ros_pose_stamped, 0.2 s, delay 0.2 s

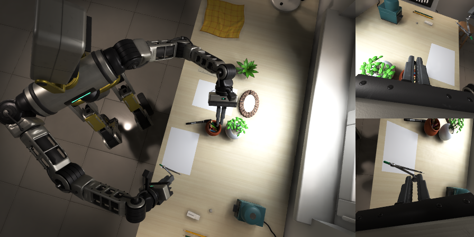R 528 123 943, -9 59 -81, 34 78 53, 12. L 433 426 928, 71 -46 -54, -56 -83 -3, 5. Camera 481 195 1803, -17 9 -98, 50 86 0
right_pose: {position: {x: 0.5282, y: 0.1230, z: 0.9427}, orientation: {x: -0.153, y: -0.938, z: -0.296, w: 0.097}}
right_gripper: {position: 0.0115}
left_pose: {position: {x: 0.4325, y: 0.4257, z: 0.9282}, orientation: {x: 0.835, y: -0.266, z: 0.464, w: 0.129}}
left_gripper: {position: 0.0052}

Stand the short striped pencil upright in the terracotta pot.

right_pose: {position: {x: 0.5282, y: 0.1230, z: 0.9434}, orientation: {x: 0.052, y: -0.949, z: -0.309, w: 0.029}}
right_gripper: {position: 0.0003}
left_pose: {position: {x: 0.4340, y: 0.4532, z: 0.9229}, orientation: {x: 0.865, y: -0.182, z: 0.441, w: 0.157}}
left_gripper: {position: 0.0000}
